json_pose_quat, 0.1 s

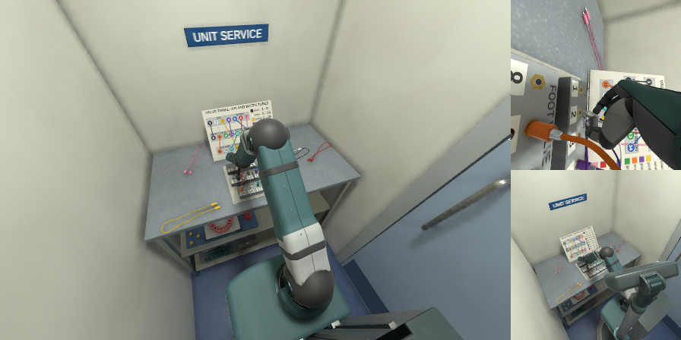R 718 16 56, 44 -43 -79, 76 64 7, 1, tips 17 34 107, 18 55 110, 6 45 66. Base. Head -19 47. Camera 15 147 740, 65 -22 -73, -32 -95 0
{"arm": {"position": [0.718, 0.016, 0.056], "rotation": [0.310, 0.410, 0.851, -0.106], "gripper": 0.001, "thumb": [0.017, 0.034, 0.107], "index": [0.018, 0.055, 0.110], "middle": [0.006, 0.045, 0.066]}, "base": [0.000, 0.000, 0.000], "head": [-0.327, 0.820]}

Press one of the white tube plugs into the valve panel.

{"arm": {"position": [0.718, 0.015, 0.050], "rotation": [0.298, 0.383, 0.864, -0.133], "gripper": 0.000, "thumb": [0.018, 0.038, 0.105], "index": [0.019, 0.050, 0.107]}}
